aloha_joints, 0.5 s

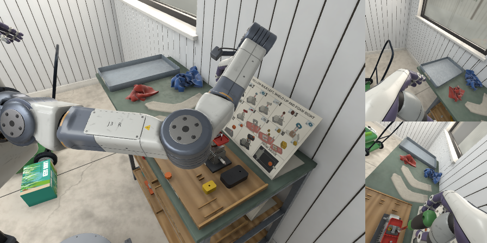R joints -31 89 52 73 109 -85 -45, 445 -618 354, 0 0 -100, 87 50 -1, 38, tips 15 20 125, 24 73 125, 6 73 125, -10 40 65, -22 40 57. L joints 47 71 -15 121 80 -73 85, 517 272 437, 25 -72 -64, -91 -41 10, 96, tips 15 12 123, 21 -106 124, 4 -106 125, -13 -107 122, -28 -104 102. Torso joints 789. Camera -219 -630 739, 75 18 -63, 23 -97 0
[0.824, 1.240, -0.263, 2.119, 1.392, -1.271, 1.487, 1.00, 0.015, 0.012, 0.123, 0.021, -0.106, 0.124, 0.004, -0.106, 0.125, -0.013, -0.107, 0.122, -0.028, -0.104, 0.102, -0.534, 1.552, 0.910, 1.275, 1.908, -1.481, -0.792, 0.40, 0.015, 0.020, 0.125, 0.024, 0.073, 0.125, 0.006, 0.073, 0.125, -0.010, 0.040, 0.065, -0.022, 0.040, 0.057, 0.789]

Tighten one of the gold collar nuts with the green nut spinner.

[0.822, 1.245, -0.258, 2.127, 1.395, -1.271, 1.492, 1.00, 0.015, 0.012, 0.123, 0.021, -0.106, 0.124, 0.004, -0.106, 0.125, -0.013, -0.107, 0.122, -0.028, -0.104, 0.102, -0.711, 1.742, 0.875, 0.986, 2.238, -1.668, -1.374, 0.15, 0.016, 0.024, 0.125, 0.024, 0.068, 0.125, 0.007, 0.064, 0.125, -0.010, 0.040, 0.065, -0.021, 0.039, 0.060, 0.789]
